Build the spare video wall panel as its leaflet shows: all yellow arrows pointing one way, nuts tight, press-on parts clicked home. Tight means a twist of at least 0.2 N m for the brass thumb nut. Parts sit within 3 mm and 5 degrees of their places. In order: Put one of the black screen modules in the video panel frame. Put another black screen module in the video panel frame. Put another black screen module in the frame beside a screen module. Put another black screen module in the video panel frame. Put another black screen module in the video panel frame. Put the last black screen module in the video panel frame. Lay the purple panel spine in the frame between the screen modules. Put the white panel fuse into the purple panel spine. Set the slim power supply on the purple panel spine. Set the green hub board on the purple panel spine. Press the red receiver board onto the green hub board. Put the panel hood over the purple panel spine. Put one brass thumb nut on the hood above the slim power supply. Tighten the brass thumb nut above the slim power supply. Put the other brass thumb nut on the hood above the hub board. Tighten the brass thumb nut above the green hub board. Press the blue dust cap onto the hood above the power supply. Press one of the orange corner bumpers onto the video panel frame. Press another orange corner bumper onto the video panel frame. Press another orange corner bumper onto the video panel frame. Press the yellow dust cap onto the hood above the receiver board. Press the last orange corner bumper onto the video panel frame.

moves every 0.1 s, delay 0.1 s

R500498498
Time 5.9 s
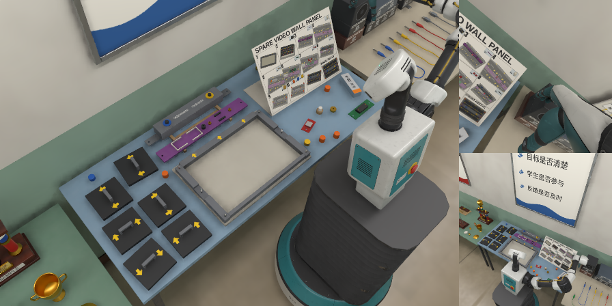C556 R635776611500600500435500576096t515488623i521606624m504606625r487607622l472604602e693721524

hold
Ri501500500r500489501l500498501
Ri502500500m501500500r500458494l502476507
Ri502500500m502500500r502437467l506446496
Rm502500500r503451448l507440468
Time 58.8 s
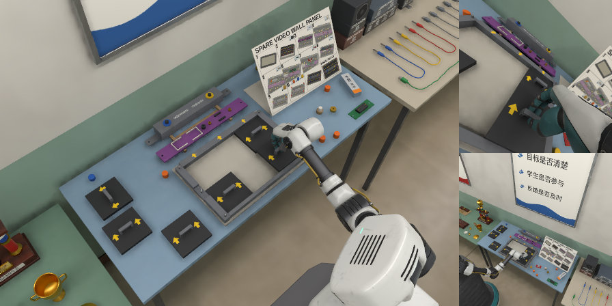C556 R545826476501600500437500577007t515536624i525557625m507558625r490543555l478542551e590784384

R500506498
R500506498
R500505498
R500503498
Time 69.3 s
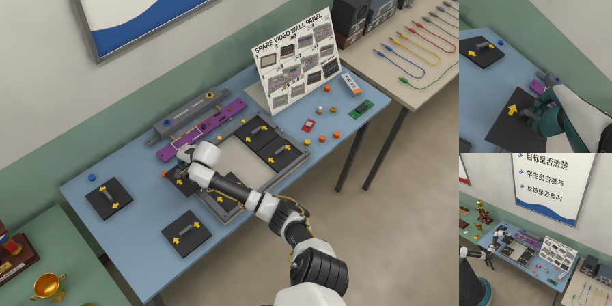C556 R464815448500600500435500576007t515535624i524556626m507557625r490542556l478542551e545774380

R530501524
R517508513
R508510505
R502505500t503515495m499493497r500501500
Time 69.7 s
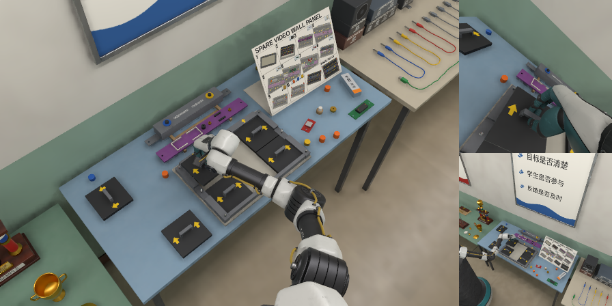C556 R475818457500600500435500576007t515535624i524556626m507557625r490542556l478542551e550769383

hold
hold
hold
R503503501500501501500
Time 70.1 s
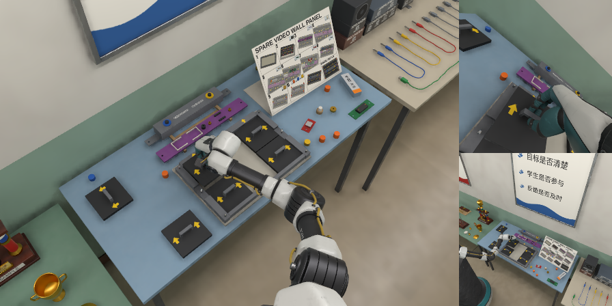C556 R475819457500600500435500576007t516535624i524557626m506557625r490543556l478542551e550770383

R505509503501501502500
R504511502501501502500
R501510501
R497507499
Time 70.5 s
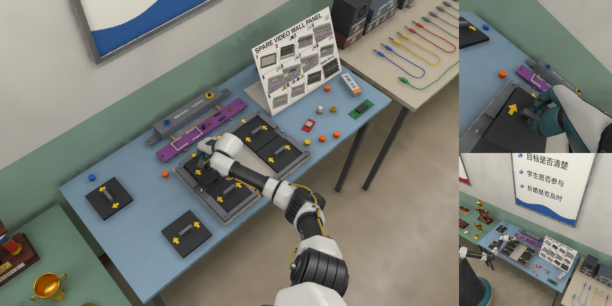C556 R476823458498600500436498577007t516535624i524557626m506557625r490543556l478542551e550771382

R494503499
R495502499
R499504499
R500506498
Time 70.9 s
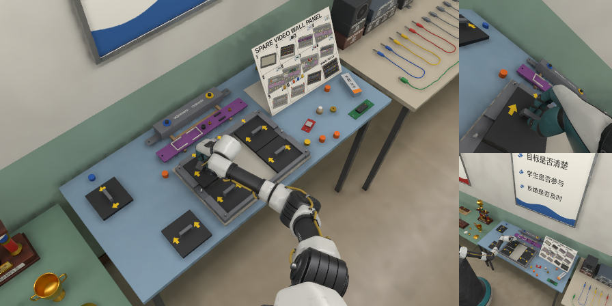C556 R475826459498600500436498577007t516534624i524556626m506557625r490543556l478542551e546773381

R500506498
R500505499
R501502499
R501500498
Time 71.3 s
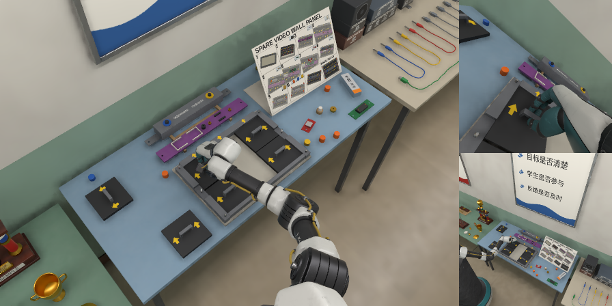C556 R475829459498600500436498577007t516534624i524556626m506557625r490543556l478542551e545774380

hold
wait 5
R500498498
hold
hold
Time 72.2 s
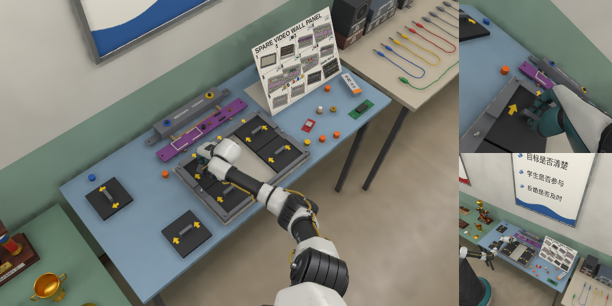C556 R475830459498600501436498577008t515534625i524557626m506557625r490543556l478542551e545774380

hold
Rt501508498i499496499m500497499
Rt501500500i500499500m500499500
Rt500498500i500502500m500502500
Rt500496500i500504500m500504500
Rt500491500i501513500m500510500r500499502l500499501
Rt500493500i500510500m500508500r500500504l501497503
Rt500497500i499505499r500499504l500499504
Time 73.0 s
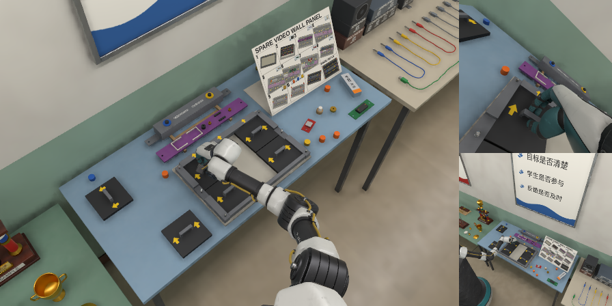C556 R475830458498600501436498577023t515527625i524566626m506565626r490542557l478541551e545774380

Ri499500499l500499503
Rr500497504l500499505
Rr500498504
R500493499l501500504
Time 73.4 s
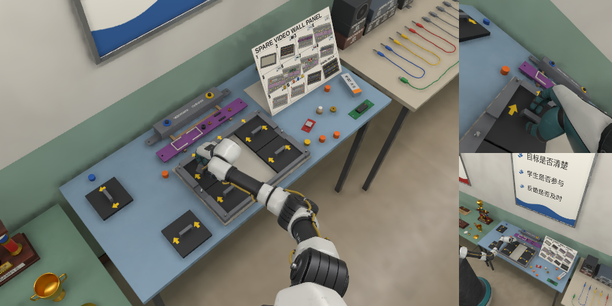C556 R475830458498600501436498577026t515526625i523567625m506567625r490540562l478539557e545774380

R500483499r500500502
R500477495r500500502
R498478488
R495484475
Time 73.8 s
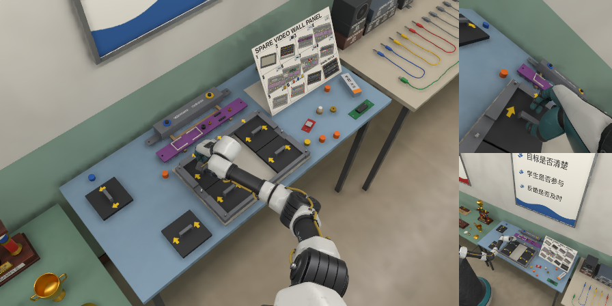C556 R474824457498600501436498577026t515526625i523567625m506567625r490540566l479539560e549772381

R491490461
R489495451
R487497446499499499500
R487497445
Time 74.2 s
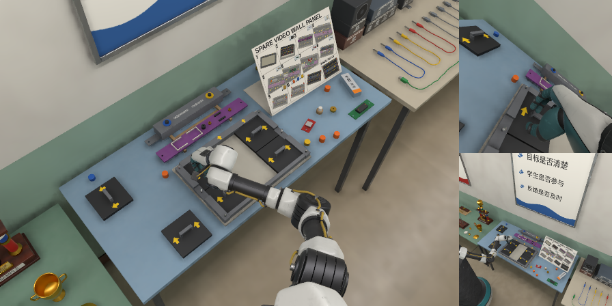C556 R470821441498600501436498577026t515526625i523567625m506567625r490540566l479539560e556775377

R487497446
R487497447
R486497446
R487497447
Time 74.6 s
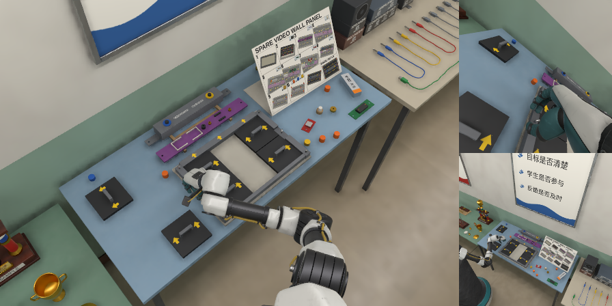C556 R465820418499600500435499576026t515526625i523567625m506567625r490540566l479539560e554786366

R487497450500499499500
R489498457
R492498467
R495498479
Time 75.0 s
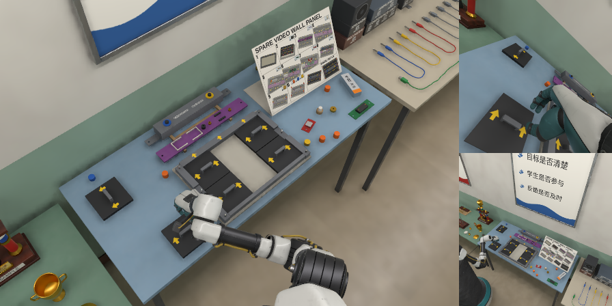C556 R460819399499600501435499576026t515526625i523567625m506567625r490540566l479539560e547796350

hold
hold
hold
hold
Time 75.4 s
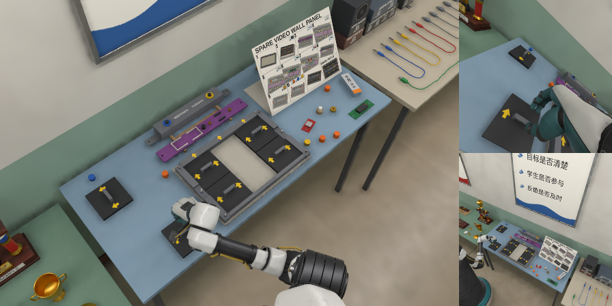C556 R459819396499600500435499576026t515526625i523567625m506567625r490540566l479539560e545797348

hold
R499499499
hold
hold
hold
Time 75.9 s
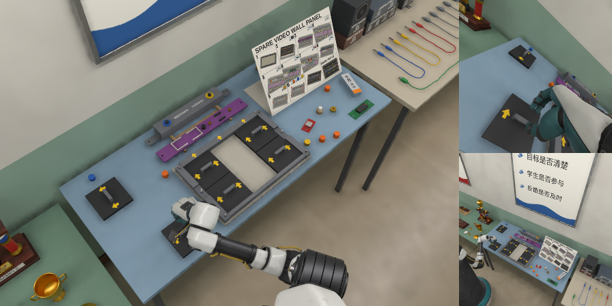C556 R459819396500600500435499576026t515526625i523567625m506567625r490540566l479539560e545797348

R500508499
R499518499
R500524498
R500523499
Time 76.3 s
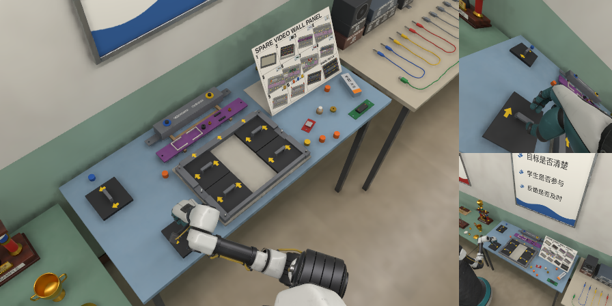C556 R459826396500600500435500576026t515526625i523567625m506567625r490540566l479539560e546798345

R500521499
R500516499
R500508499
R500502499
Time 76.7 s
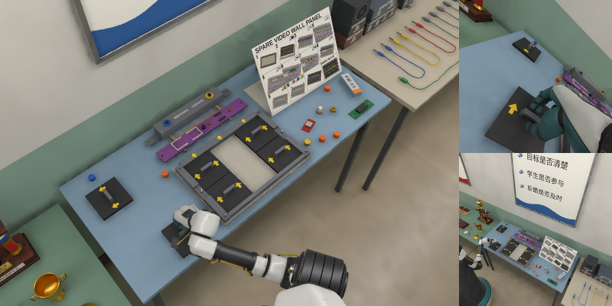C556 R459833396500600500435500576026t515526625i523567625m506567625r490540566l479539560e546799343

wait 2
Rt500506500i500496500m500495500
hold
Rt500506500i500495500m500495500
Rt500506500i500495500m500495500
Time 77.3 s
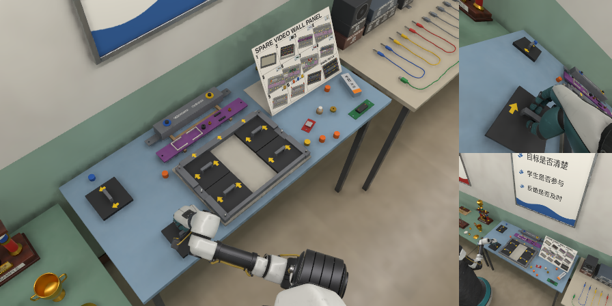C556 R459833396499600500435499576017t515531625i523564625m506563625r490540566l479539560e546799343

Rt499505500i500495500m500495500
Rt499506500i500495500m500495500
Rt500501499i500495500m500499499
Rt501506498i500498499m500497498
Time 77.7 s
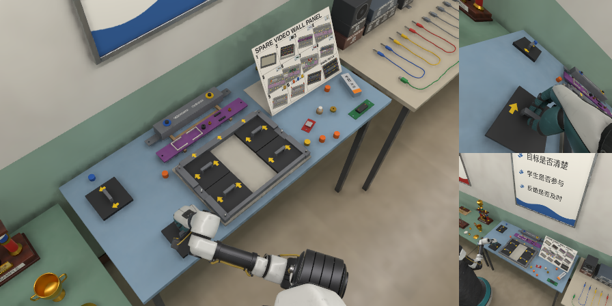C556 R459833396499600500435499576009t515535625i524559626m507559626r490540566l479539560e546799343

Rt501512496i499496498m499495497r500500498l500500498
Rt501517494i499495497m499493497r500500497
R499493499r500500497l501500497
R499484499i499494498r500500497
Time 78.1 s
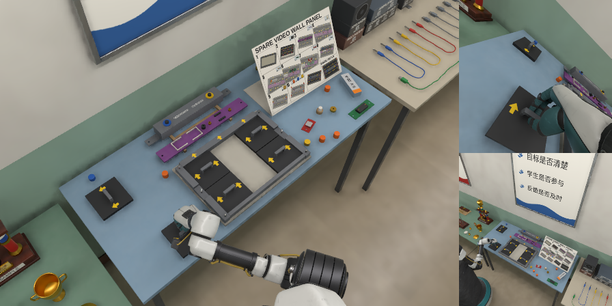C556 R459833396500600500435500576007t515537624i524559625m506559625r490540563l479539557e546799343

R500470499500500500500i499493498m500492497r500500497l501500497
R501459500t501514495r500500497
R506461505500495499500
R514473512500488499500r500501497l500500498
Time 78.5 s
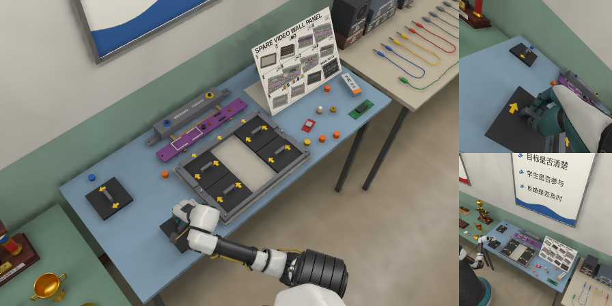C556 R460819397500600500433500574007t515537624i524559625m506559626r491540560l479539555e547796350

R521485516500483500500
R520492514500484500500
R515496510499487500500r499501498l500501498
R507497504
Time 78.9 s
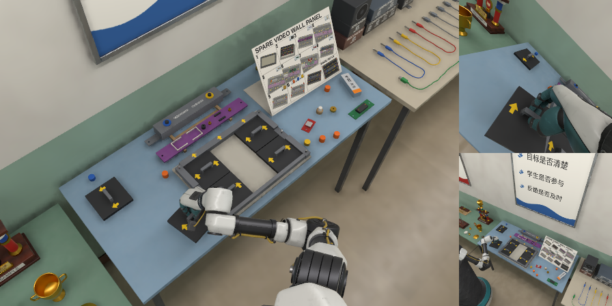C556 R468815403500600500418500558007t515537624i524559625m506559626r490541557l479540553e565780370

R501498500500498500500
Rr500502499l500501499
hold
hold
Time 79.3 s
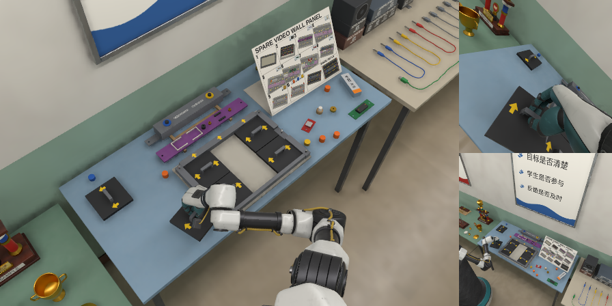C556 R468815403500600500417500556007t515537624i524559625m506559626r490542556l478541551e566778371

R500498500
hold
B500494495
B501485486
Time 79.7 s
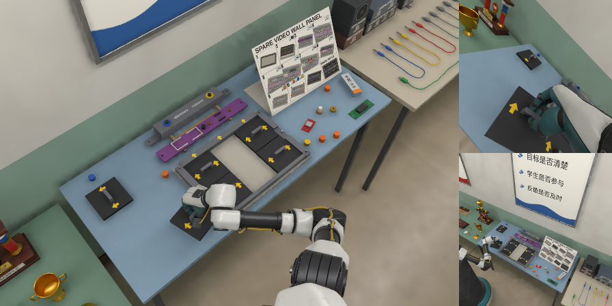C556 R469815404500600500418500557007t515537624i524559625m506559626r490543556l478541551e567778372

B501475477
B501467470
B501460465
B501457461
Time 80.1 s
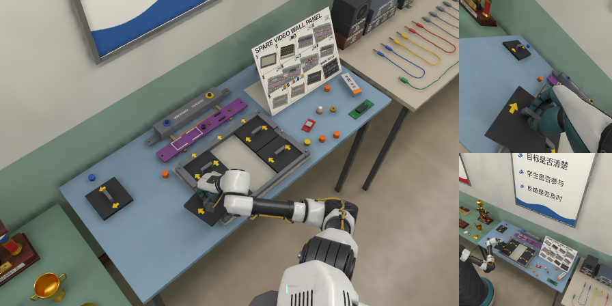C556 R485815422500600500423500564007t515537624i524559625m506559626r490543556l478541551e580778382

B501455460
B501457461
B501460464
B501466469
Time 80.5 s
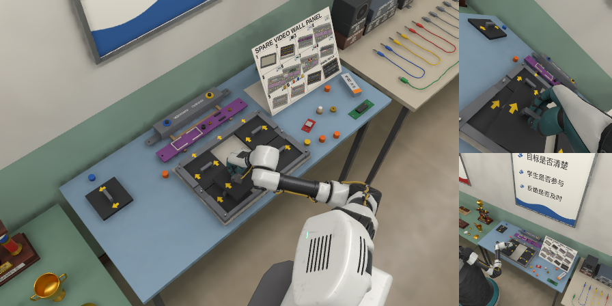C556 R509816445500600500431500572007t515537624i524559625m506559626r490543556l478541551e598778393

B501474476
Rt502514495i498492497 B500484485
B500494494
hold
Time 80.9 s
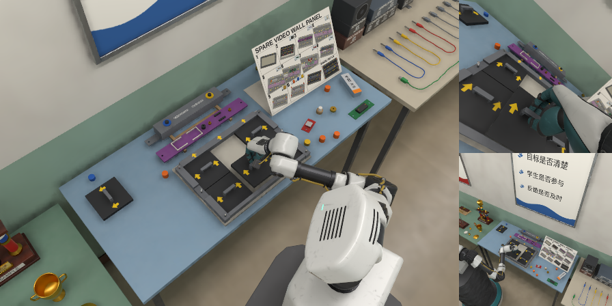C556 R520815453500600500435500576007t516537624i524559625m506558625r490543556l478541551e606779397

hold
hold
hold
hold
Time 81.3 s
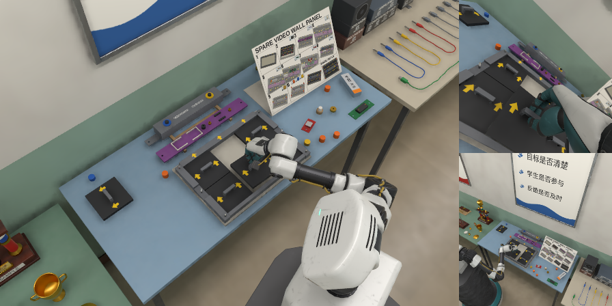C556 R520815453500600500435500576007t516536624i524559625m506558625r490543556l478541551e607778397

hold
hold
hold
R499501500
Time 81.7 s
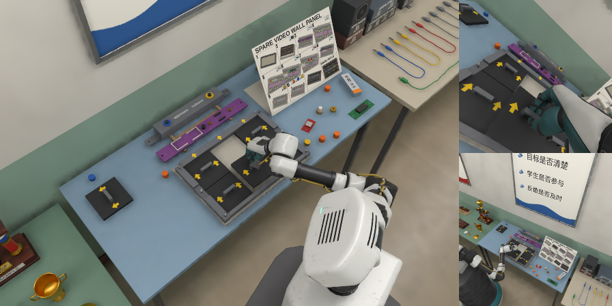C556 R520815453500600500435500576007t516536624i524559625m506558625r490543556l478541551e607778397

R499505501
R499508501
R499507500
R499504499
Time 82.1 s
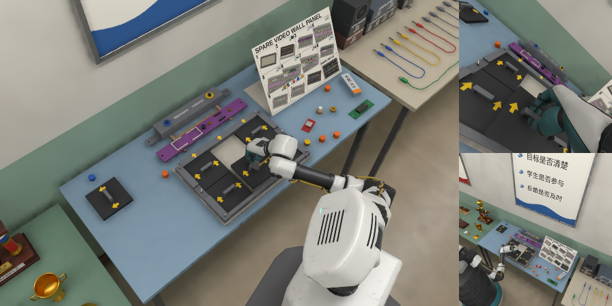C556 R520819453500600500435500576007t516536624i524559625m506558625r490543556l478541551e605781395

R499500499
hold
hold
R499503502502499500500
R499509505504497500500
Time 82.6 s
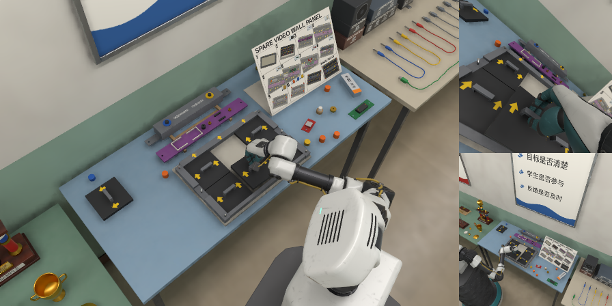C556 R520819453500600500434500576007t516536624i524559625m506558625r490543556l478541551e605782394

R499512504503497500500
R500511501502498500500
R501508498
R502504496
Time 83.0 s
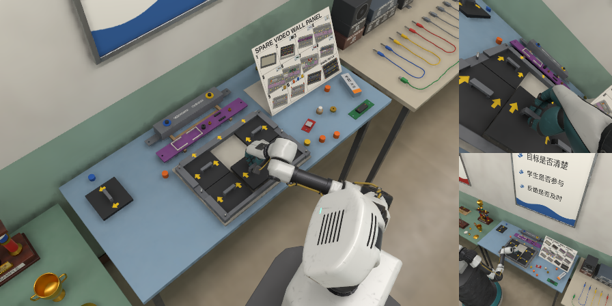C556 R520825455500600504432497573007t516536624i524559625m506558625r490543556l478541551e604784391

R502504496t501514496
R501505498
R500507499
R499506499
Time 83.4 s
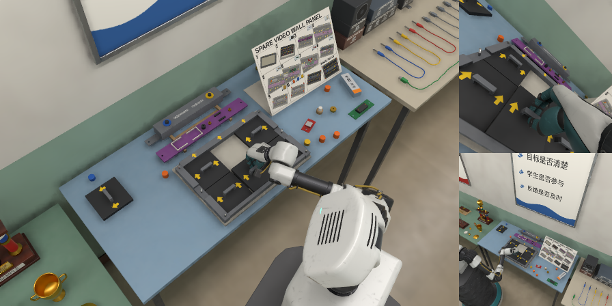C556 R520827454500600504432497573007t516536625i524559625m506558625r490543556l478541551e604785389

R499504499
R499503499
hold
hold
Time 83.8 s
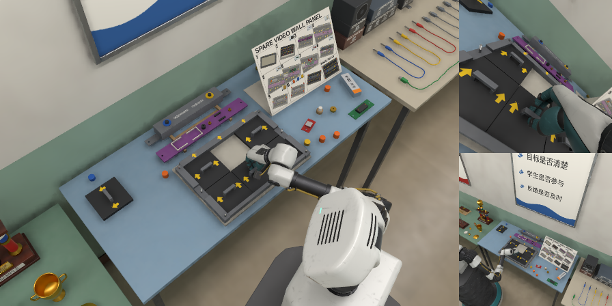C556 R520830454500600504432497573007t516536625i524559625m506558625r490543556l478541551e602786388

hold
R500499499t500507498i499496499m500496498
Rt500501500i500499500m500499500
R500498499t500498500i500502500m500502500
Rt500496500i500504500m500504500
Rt500489499i500510499m500509499r500499502l500499501
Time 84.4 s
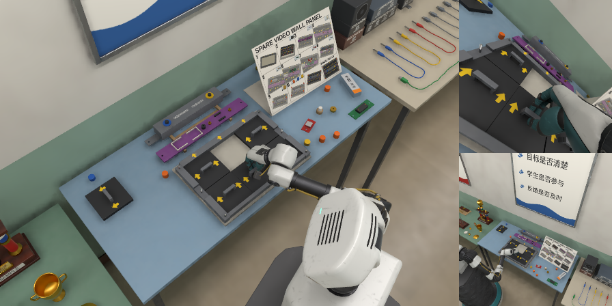C556 R520830454500600504432497573012t516534625i524561625m507561626r490543556l478541551e603786388

Rt500491500i500509500r500497503l500498505
Rt500495500i500503500m500504500r500498506l500499504
Rr500499504
R499494499l501500502
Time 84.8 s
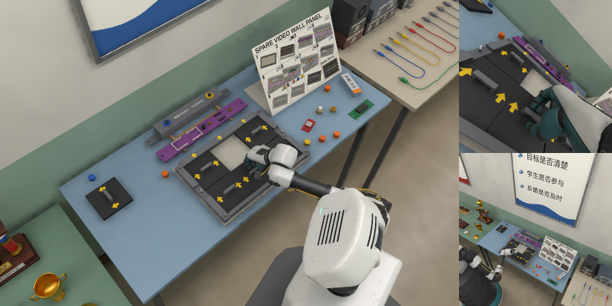C556 R520830454500600504432497573027t515526625i524568625m507568625r490540561l478540555e603786388

R499485499r500500502
R496479500500498500500l500500502
R490478501500494500500r500500502l500500502
R479483502500487500500r500500502
